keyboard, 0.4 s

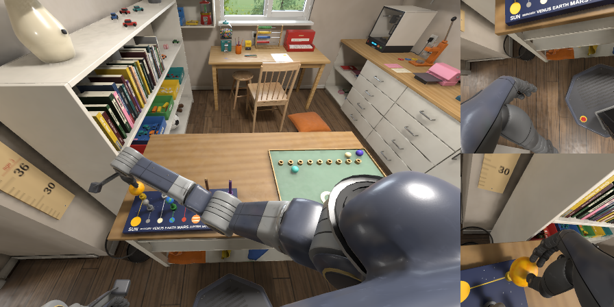R -383 585 368, 0 100 0, -77 0 64, 17, tips 15 30 124, 24 63 125, 6 62 125, -10 41 66, -21 39 59. L -260 593 -35, 32 85 -43, 50 -53 -68, 96, tips 15 12 123, 21 -106 124, 4 -106 125, -13 -107 122, -28 -104 102. Base. Head -26 48. Camera 729, 0 74 67, 100 0 0

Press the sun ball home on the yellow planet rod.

R> d1 f12 thumb 0 -2 1 index 0 1 1 middle 0 2 1 little 0 0 -1
